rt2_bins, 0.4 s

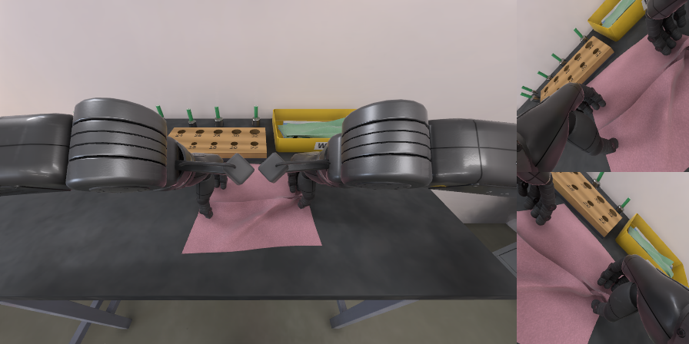R 512 -87 15, 1 0 -100, 99 16 1, 28, tips 15 26 124, 21 68 125, 4 70 125, -13 70 122, -28 72 109. L 503 92 20, 1 0 -100, -99 15 -1, 62, tips 15 -8 124, 21 -84 126, 4 -86 125, -12 -84 122, -28 -85 109. Base. Head 0 22. Camera 272 0 307, 73 0 -68, 0 -100 0

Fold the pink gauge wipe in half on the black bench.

0 127 128 127 128 128 128 161 128 123 128 128 132 128 128 128 128 128 130 128 128 130 128 129 128 123 128 128 128 112 128 126 128 128 131 128 128 131 128 128 128 128 128 128 128 128 128 128 128 128
